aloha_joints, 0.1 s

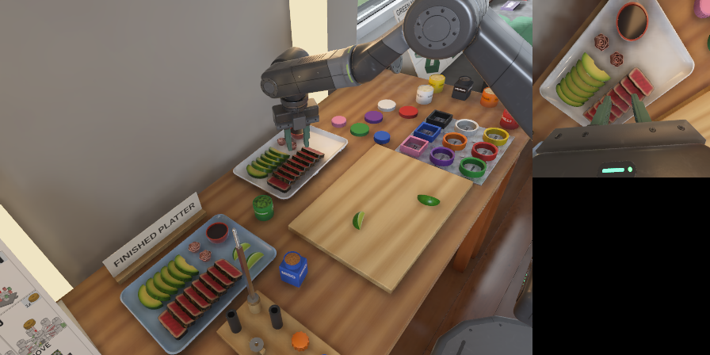R joints -6 63 46 0 70 46, 751 2 72, 1 0 -100, -65 -76 0, 36. Torso joints 465. Base. Camera 245 641 693, 53 -52 -67, -77 -63 -12
[-0.098, 1.103, 0.807, -0.003, 1.223, 0.802, 0.33, 0.465, 0.000, 0.000, 0.000]

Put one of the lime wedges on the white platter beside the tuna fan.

[-0.137, 1.007, 1.008, 0.001, 1.126, 0.962, 0.30, 0.465, 0.000, 0.000, 0.000]
